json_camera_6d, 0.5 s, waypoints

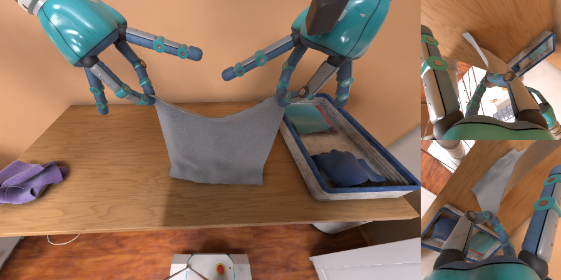R 116 -68 240, -25 61 75, -1 -78 63, 0, tips 0 -6 122, 98 0 106, 0 6 121, -98 0 106. L -98 -75 242, 47 56 68, 0 -77 63, 0, tips 0 1 119, 98 0 107, 0 -11 123, -99 0 106. Base. Head 0 48. Camera 353, 0 -67 -74
{"right": {"position": [0.116, -0.068, 0.240], "rotation": [-0.969, -0.150, -0.194, -0.006, -0.777, 0.629], "gripper": 0.000, "thumb": [0.000, -0.006, 0.122], "index": [0.098, 0.000, 0.106], "middle": [0.000, 0.006, 0.121], "ring": [-0.098, 0.000, 0.106]}, "left": {"position": [-0.098, -0.075, 0.242], "rotation": [-0.880, 0.298, 0.369, 0.004, -0.774, 0.633], "gripper": 0.000, "thumb": [0.000, 0.001, 0.119], "index": [0.098, 0.000, 0.107], "middle": [0.000, -0.011, 0.123], "ring": [-0.099, 0.000, 0.106]}, "base": [0.000, 0.000, 0.000], "head": [0.001, 0.838]}

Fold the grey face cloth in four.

{"right": {"position": [0.116, -0.092, 0.285], "rotation": [-0.970, -0.133, -0.205, -0.007, -0.825, 0.566], "gripper": 0.000, "thumb": [0.000, 0.002, 0.117], "index": [0.099, 0.000, 0.106], "middle": [0.000, -0.002, 0.116], "ring": [-0.098, 0.000, 0.106]}, "left": {"position": [-0.098, -0.098, 0.287], "rotation": [-0.880, 0.273, 0.388, -0.002, -0.820, 0.573], "gripper": 0.000, "thumb": [0.000, -0.002, 0.117], "index": [0.099, 0.000, 0.106], "middle": [0.000, 0.002, 0.116], "ring": [-0.099, 0.000, 0.106]}, "base": [0.000, 0.000, 0.000], "head": [0.002, 0.838]}
